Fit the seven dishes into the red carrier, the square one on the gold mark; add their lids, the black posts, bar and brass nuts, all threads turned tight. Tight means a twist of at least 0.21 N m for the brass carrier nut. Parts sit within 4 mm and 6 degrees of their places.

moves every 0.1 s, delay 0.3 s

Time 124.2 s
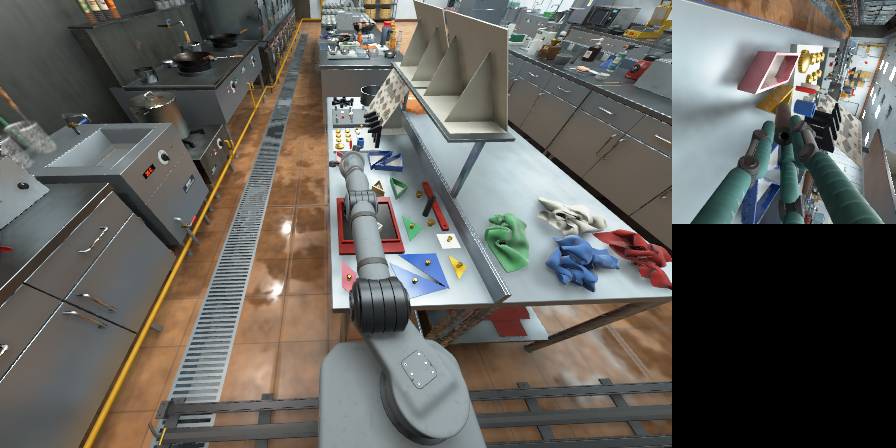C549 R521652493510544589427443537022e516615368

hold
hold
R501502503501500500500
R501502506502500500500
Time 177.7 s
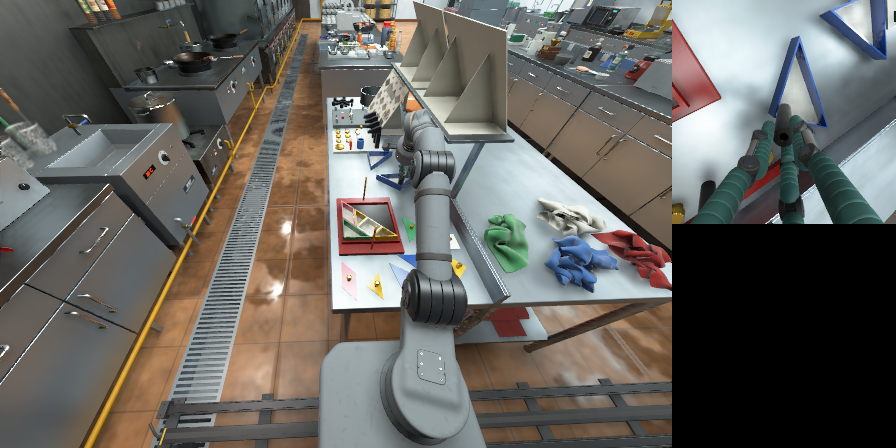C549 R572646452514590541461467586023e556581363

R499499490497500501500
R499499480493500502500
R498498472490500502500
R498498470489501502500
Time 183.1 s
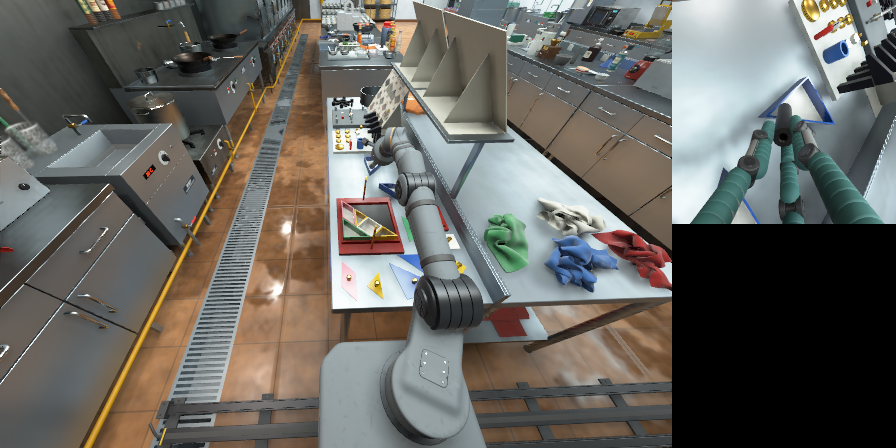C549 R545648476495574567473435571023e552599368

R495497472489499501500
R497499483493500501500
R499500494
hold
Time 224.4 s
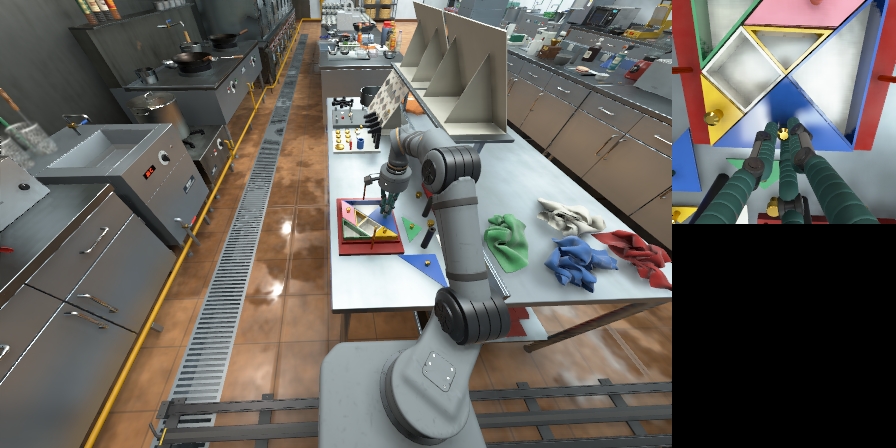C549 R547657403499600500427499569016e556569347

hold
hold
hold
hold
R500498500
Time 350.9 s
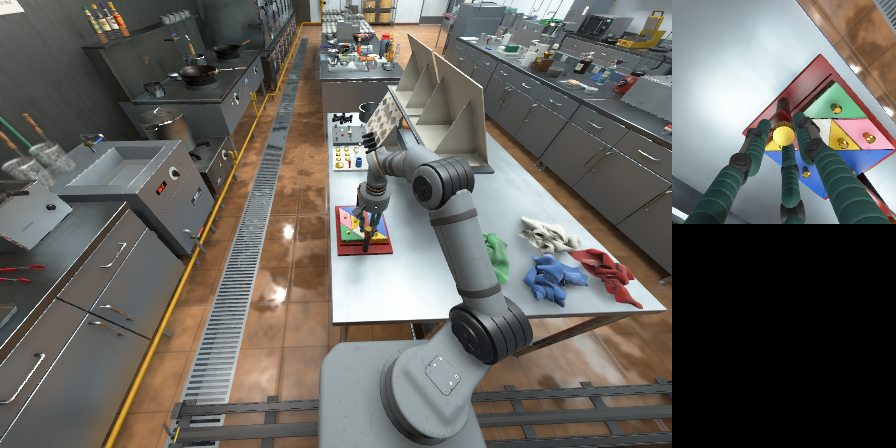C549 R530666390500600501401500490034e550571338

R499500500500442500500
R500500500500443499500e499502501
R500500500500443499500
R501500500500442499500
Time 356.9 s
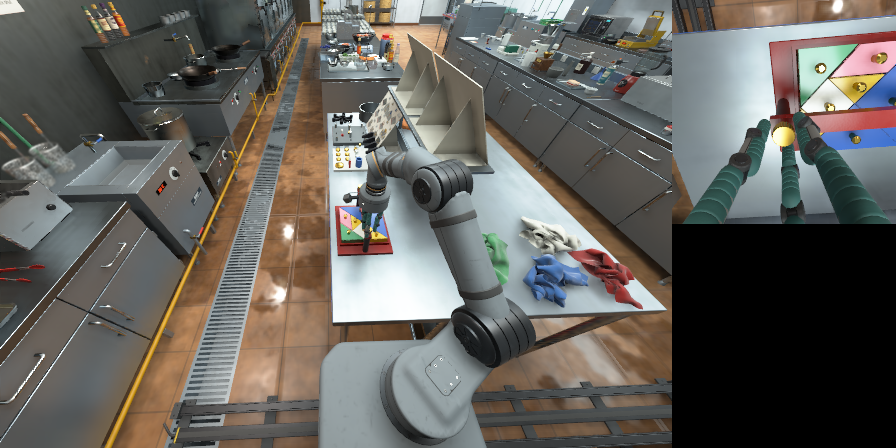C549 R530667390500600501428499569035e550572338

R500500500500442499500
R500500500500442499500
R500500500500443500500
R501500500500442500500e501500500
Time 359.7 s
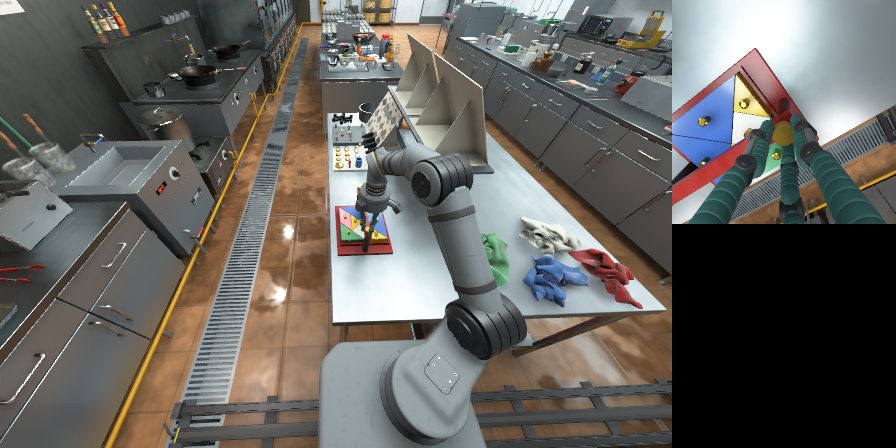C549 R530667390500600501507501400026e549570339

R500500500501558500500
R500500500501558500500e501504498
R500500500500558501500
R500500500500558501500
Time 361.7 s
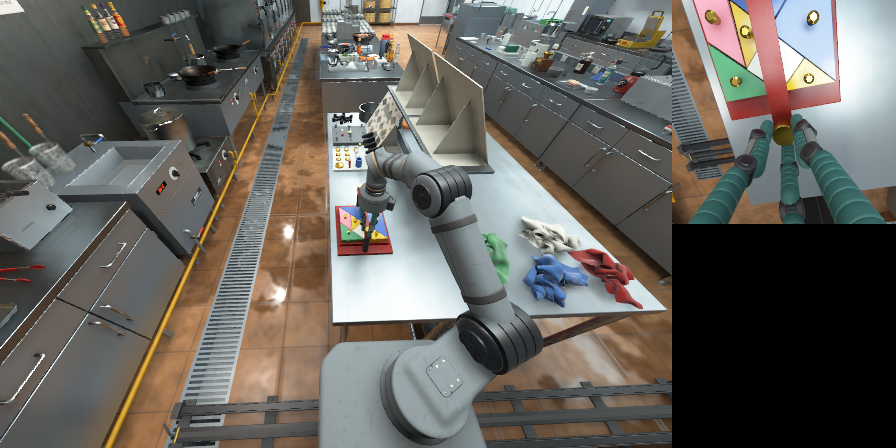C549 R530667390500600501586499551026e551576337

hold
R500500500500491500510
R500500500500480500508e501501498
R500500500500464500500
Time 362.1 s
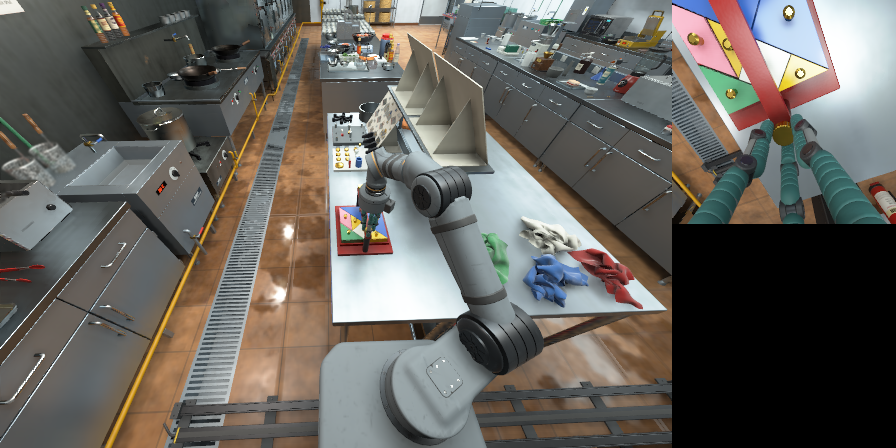C549 R530667390500600501593499536026e551576337

R500500500500450500500
R499500500500443500500
R500500500500442500500
R500500500500442500500
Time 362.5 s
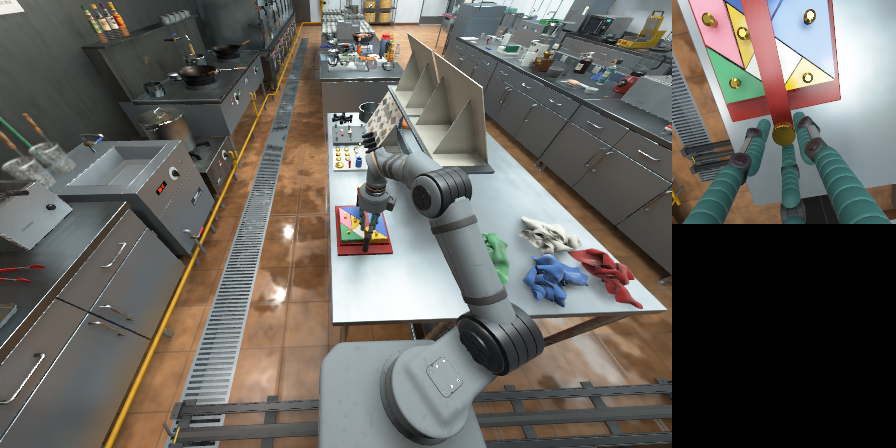C549 R530667390500600501579499561035e551576337

R500500501500442500500e500499501
R500500500500442499500
R501500500500442499500
R500500500500442500500
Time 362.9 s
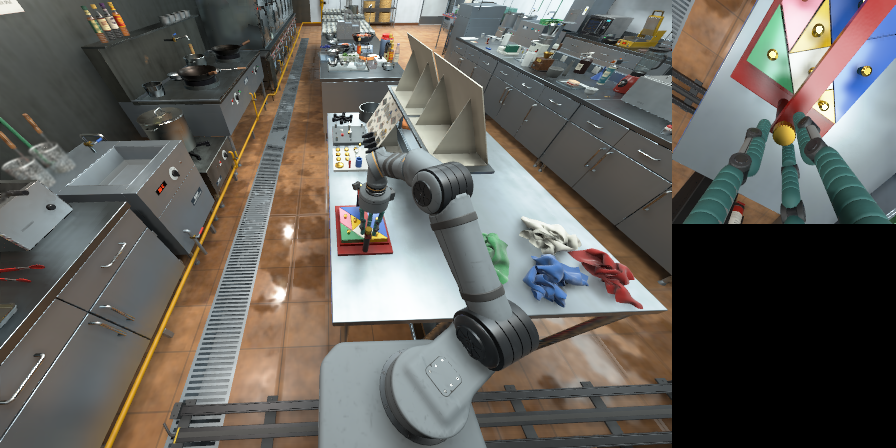C549 R530667390500600502506498600035e551573338

R500500500499442500500
R500500500500442500500e500499501
R500500500500442500500
R500500499500442499500
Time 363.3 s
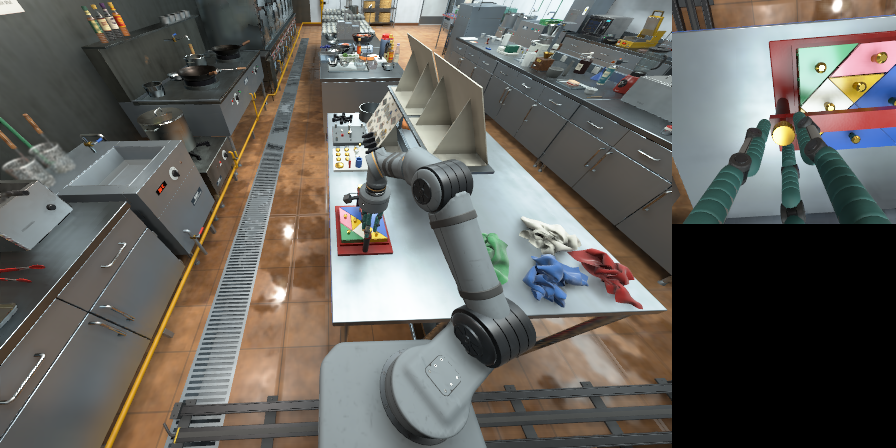C549 R530667390500600502427499569035e550572338

R500500500500443499500
R499500501500442500500
R500500500499442500500e500501502
R500500500500442499500
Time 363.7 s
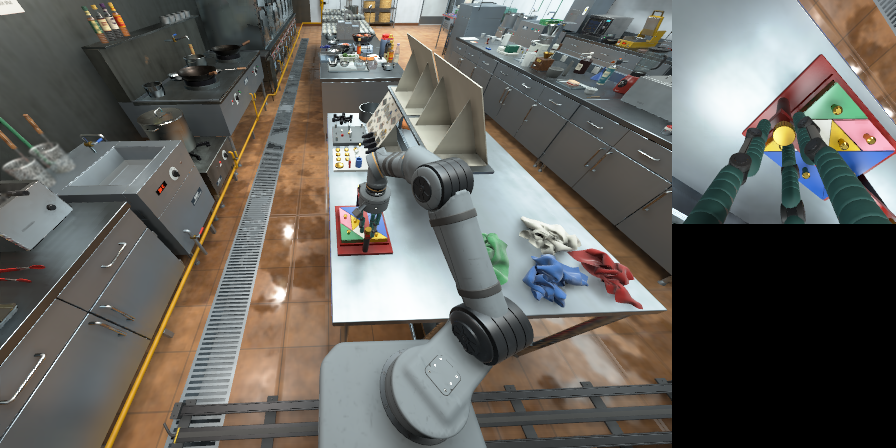C549 R530667390500600502401500489035e550571339

R501500500500442499500
R500500500500442500500
R500500500500442500500
R500500500500442499500e499501500
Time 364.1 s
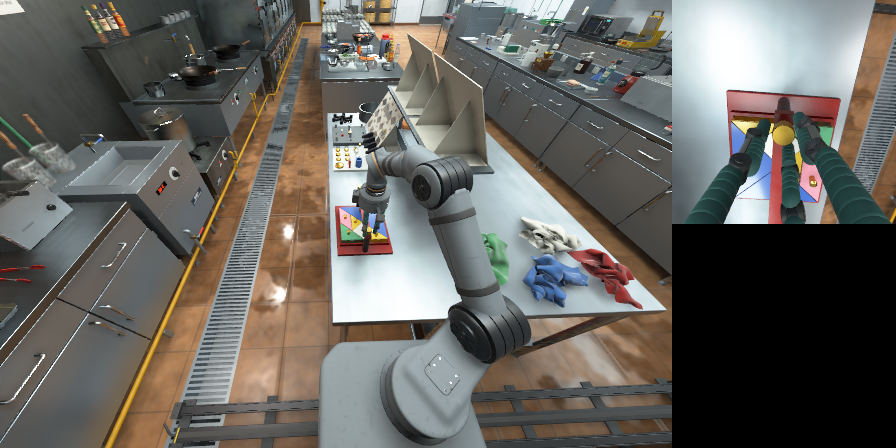C549 R530667390500600502443501418035e550571339

R500500500500442499500
R500500500500442500500
R500500500500444500500
R499500500500454499500
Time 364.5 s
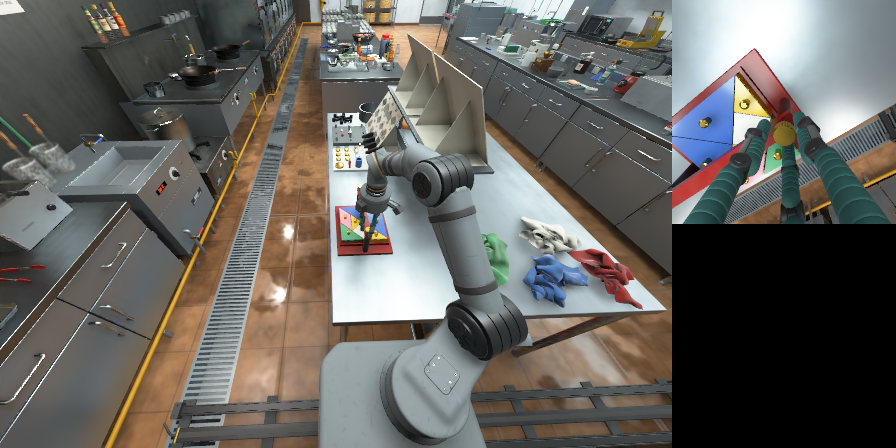C549 R530667390500600502526502404035e550570339

R500500500500466499500
R500500500500481500500
hold
hold
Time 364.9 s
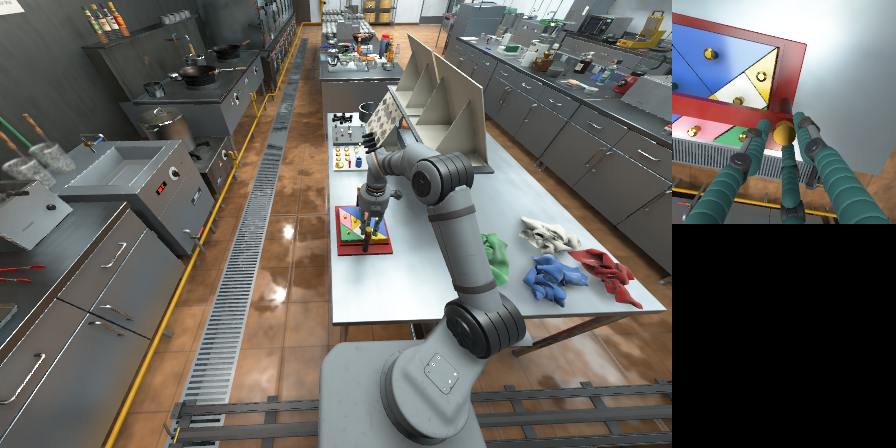C549 R530667390500600502587501451035e549569339

hold
R500500500500509500488
R500500500500520500500
R500500500500536500500e501505499
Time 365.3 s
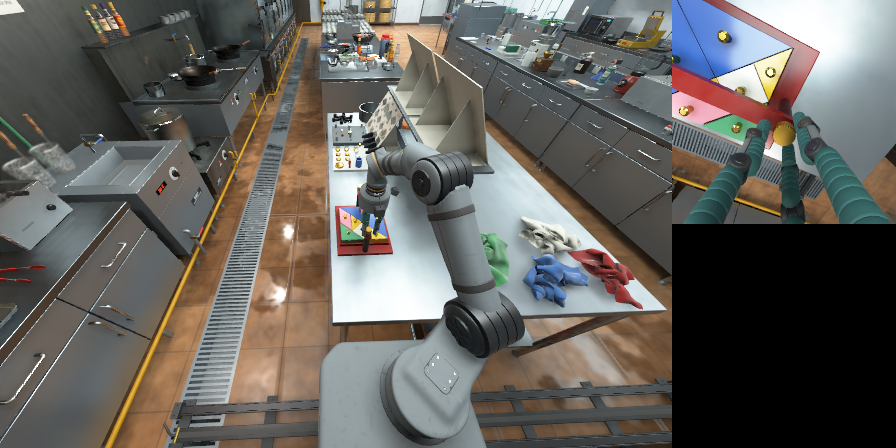C549 R530667390500600502594501467035e549569339

R499500500500550500500
R499499500500557500500
R499499500500558500495
R500499500500557501500
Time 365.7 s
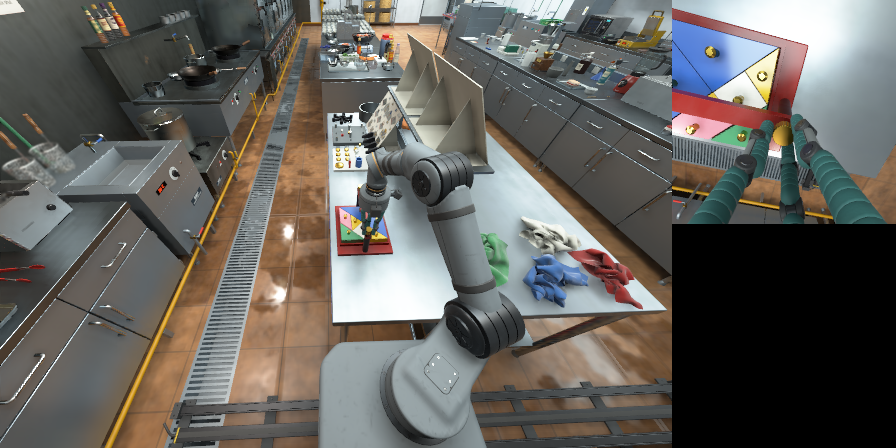C549 R530667390500600502580501440027e549569339

R500499500500558501500
R500499500500558501500
R499499500500558500500e501503498
R499499500500558500500
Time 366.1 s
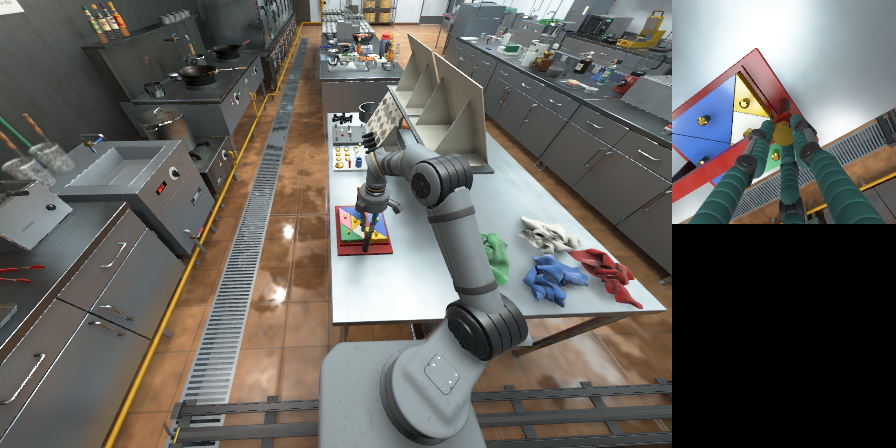C549 R530667390500600501509501400026e549570339

R499499500501558501500
R500499500501557501500
R500499500501557501500
R500499500500558501500e503505498
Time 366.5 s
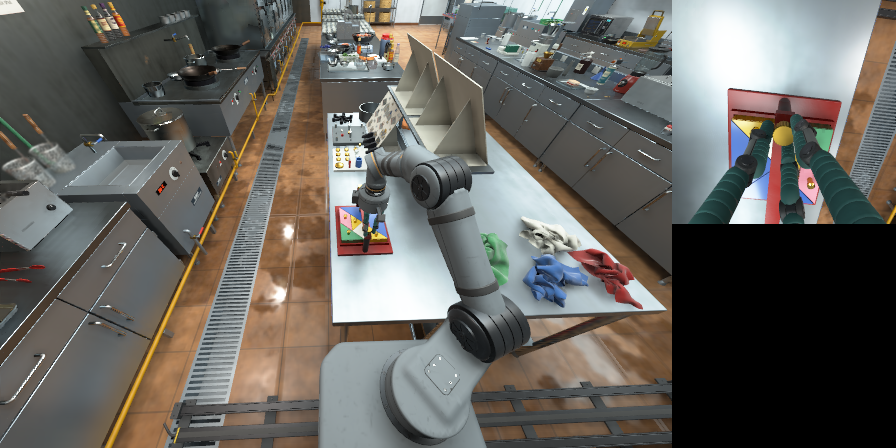C549 R530667390501600501430501429026e549571339

R499499500500558501500
R499499500501557501500
R499499500501558500500
R500499500500558500500
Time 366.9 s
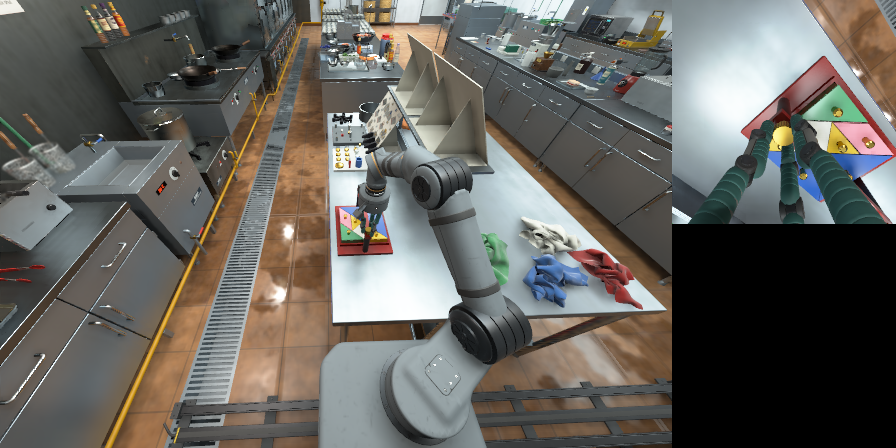C549 R530667390500600501400500507026e550572338

R500499500500557500500
R500499500500558500500e502505497
R499499500501556500500
R499499500501547500500
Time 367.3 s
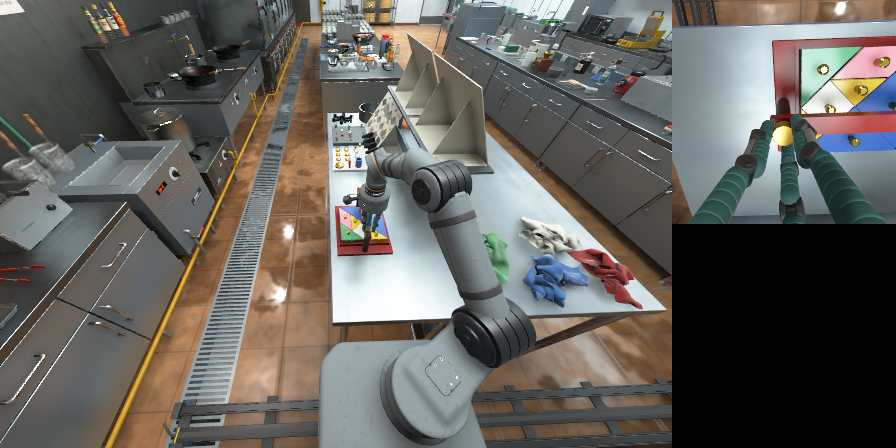C549 R530667390500600501440499580026e550573338

R499499500500535501500
R500499500500519501500
R499499500500508500500
hold
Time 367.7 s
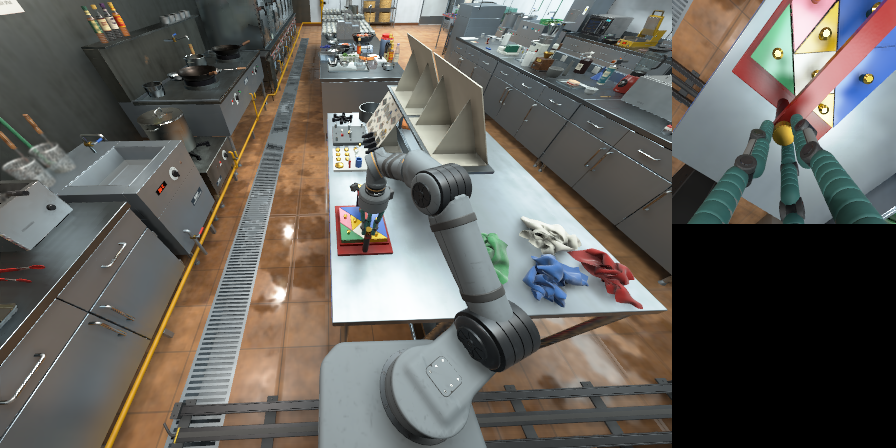C549 R530667390500600502514498599027e550575338

hold
R499500500500508500500
R499500500500515500500
R499500500500512500500
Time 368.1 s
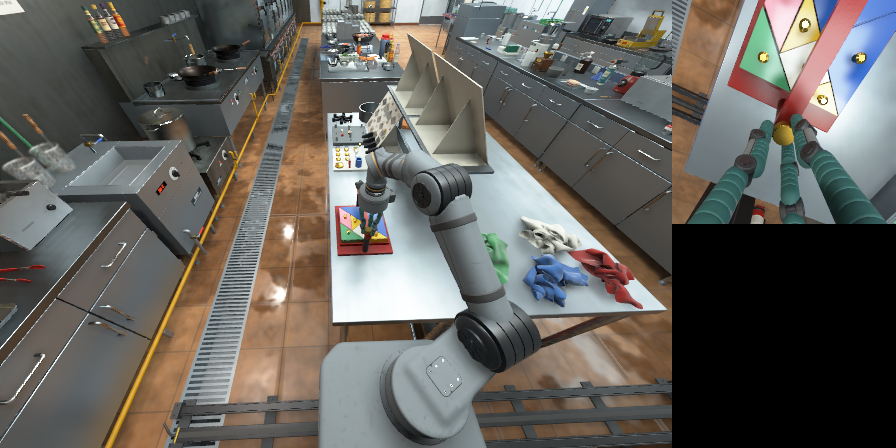C549 R530667390500600501531499595027e551575338

hold
hold
R500500500500501501490
hold
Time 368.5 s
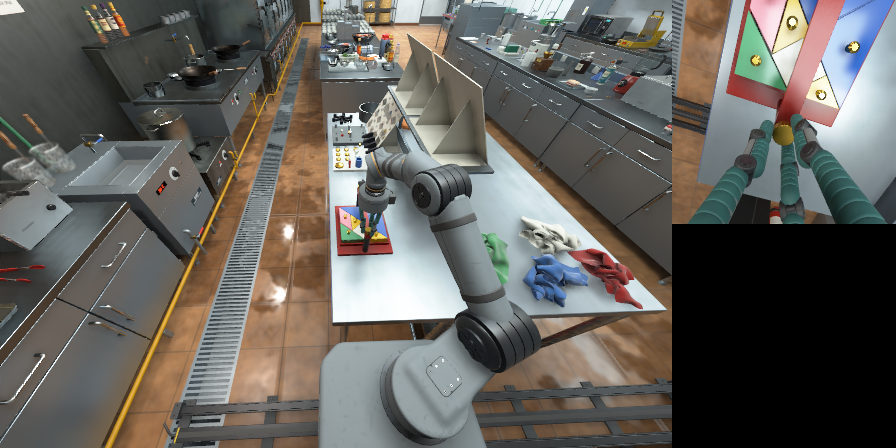C549 R530667390500600501545499590027e550575338

R499500500500500500500
hold
R499500500500501500500
R500500500500510500500
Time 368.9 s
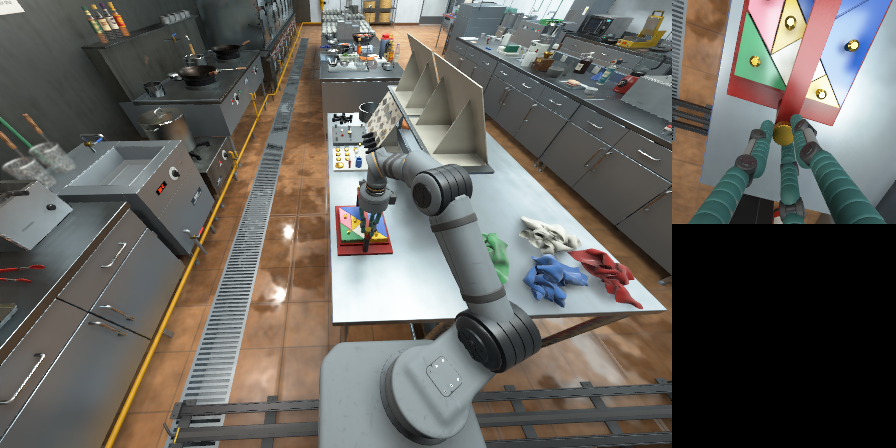C549 R530667390500600501546499589026e551575338

R500500500500517500500
R499500500500514500500
hold
hold
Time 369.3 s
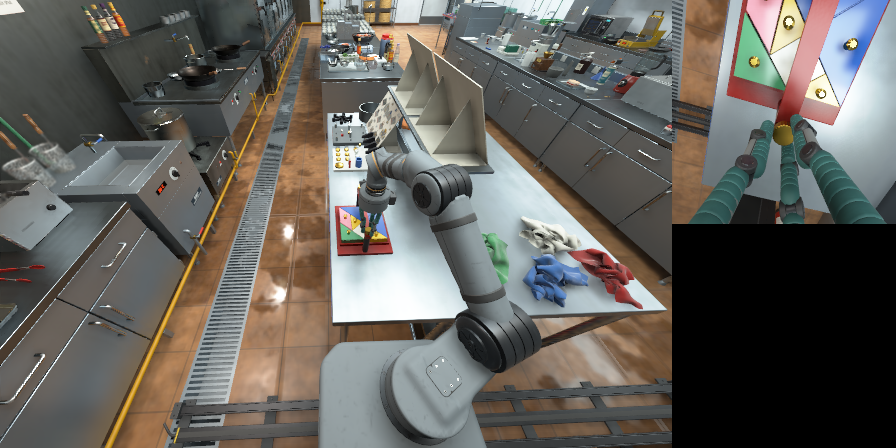C549 R530667390500600501550499586026e551575338

R499500500500501500534
hold
hold
R501500500
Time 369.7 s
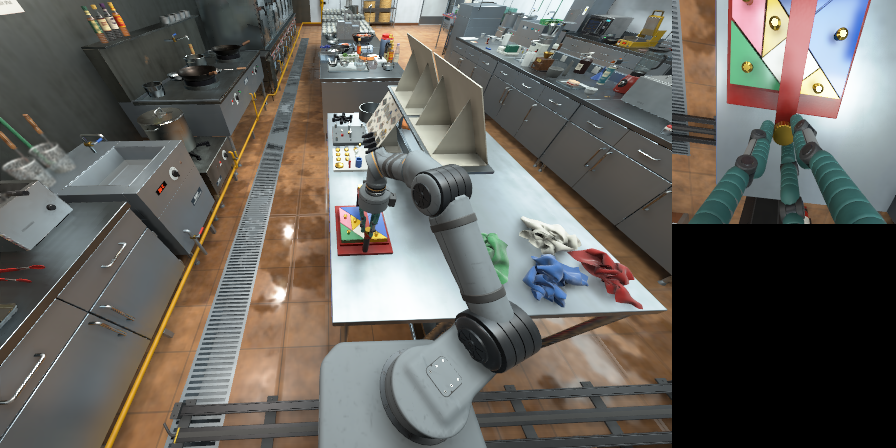C549 R530667390500600501560499580026e551575338

hold
hold
hold
hold
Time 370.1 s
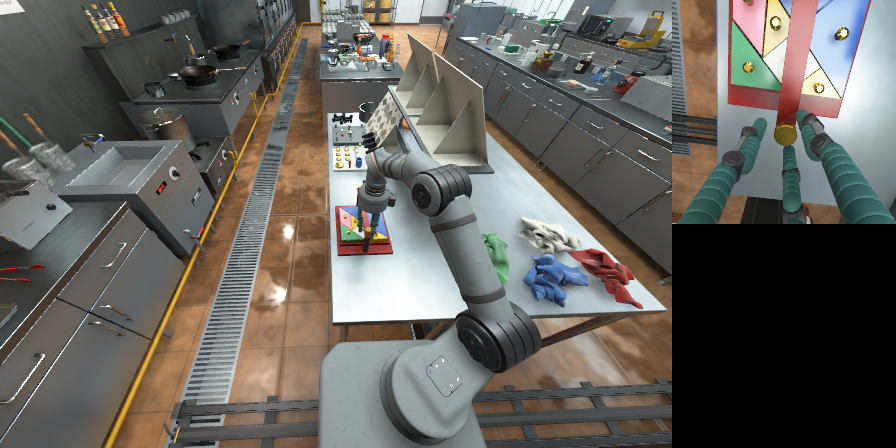C549 R530667390500600501560499580048e551575338

R500497500
R501484499
R505470496
R522465485
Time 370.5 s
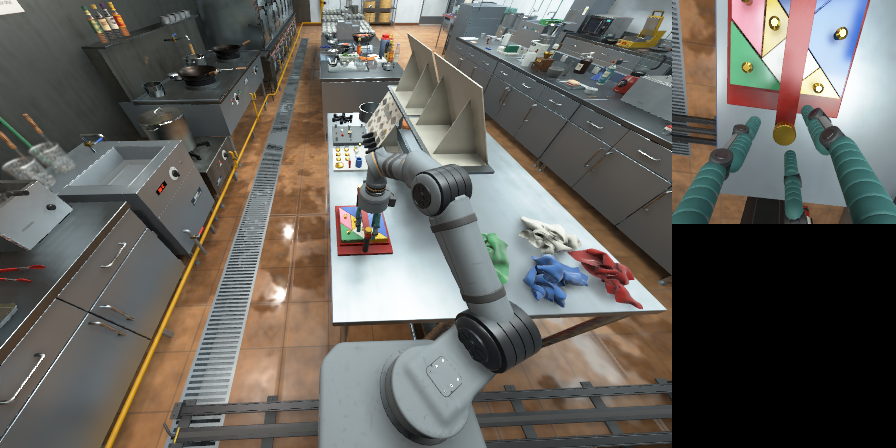C549 R530667390500600501560499580060e551575338

R540469473
R552476466
R552483465
R541490472e525488470
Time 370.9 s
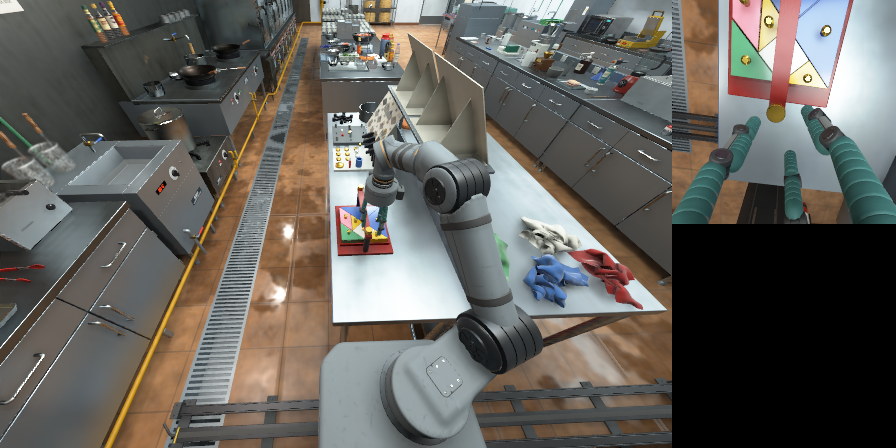C549 R537655386500600502560498580060e554569333

R528495479
R515499489
R505500496
hold
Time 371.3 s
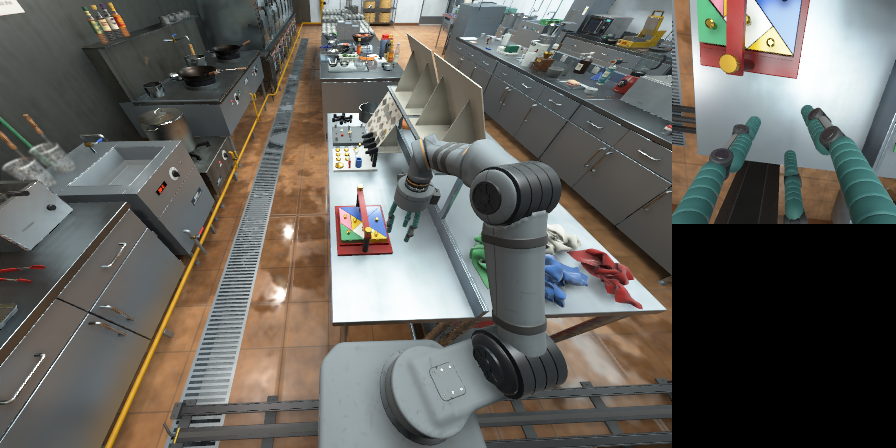C549 R556649373500600502560498580060e567560317

hold
hold
R501500500
hold
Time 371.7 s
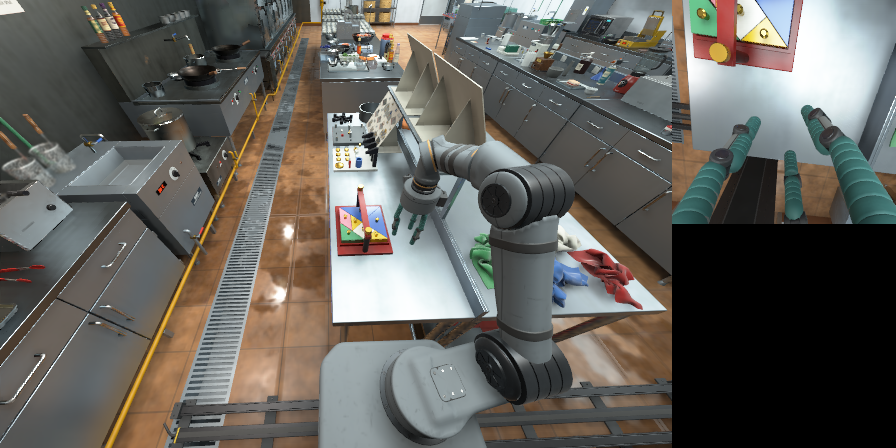C549 R558648371500600501560499580060e569559314

hold
hold
hold
hold
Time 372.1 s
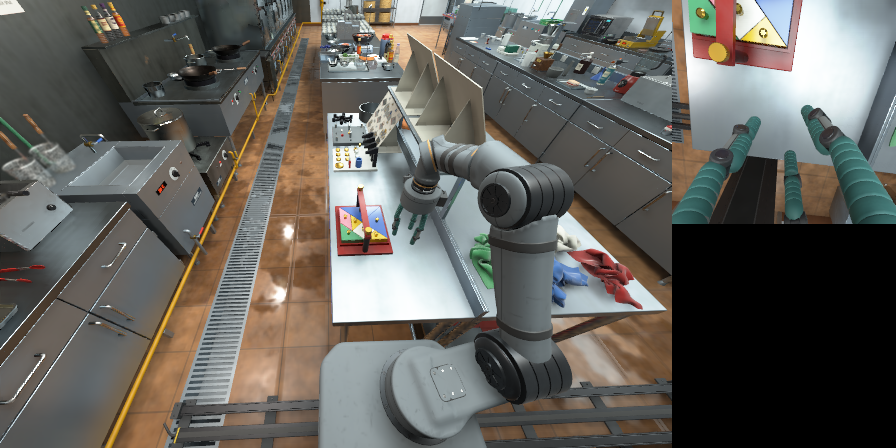C549 R558648371500600501560499580060e569559315

hold
hold
hold
hold
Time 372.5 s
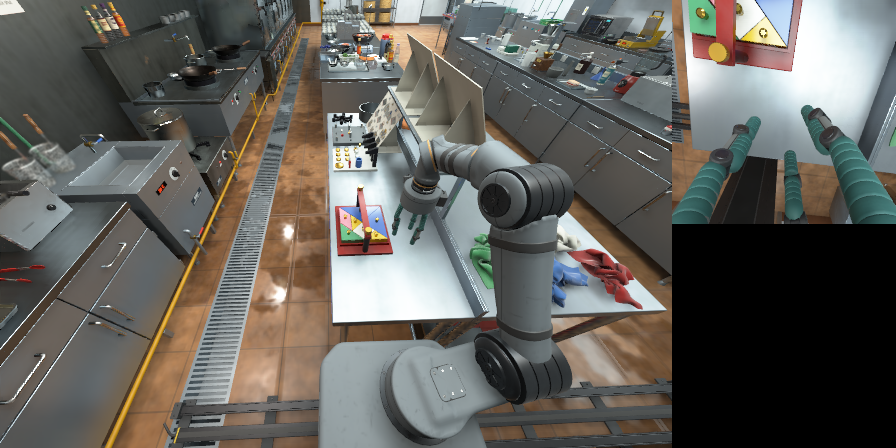C549 R558648371500600501560499580060e569559315

hold
hold
hold
hold
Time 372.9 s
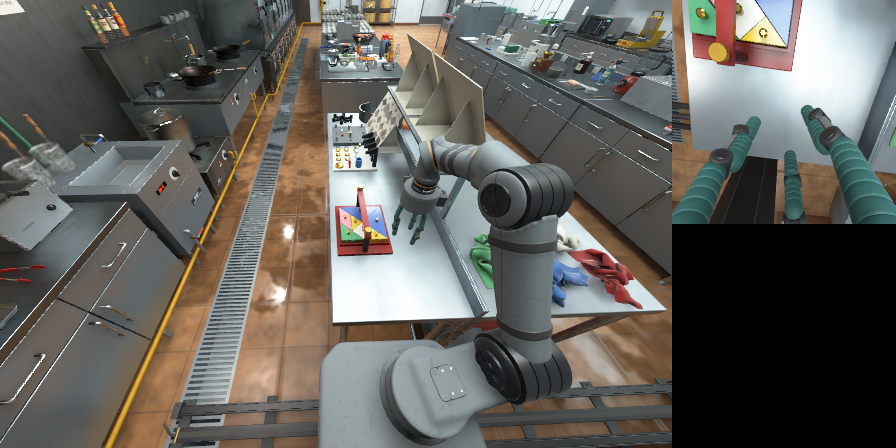C549 R558648371500600501560499580060e569559315

done
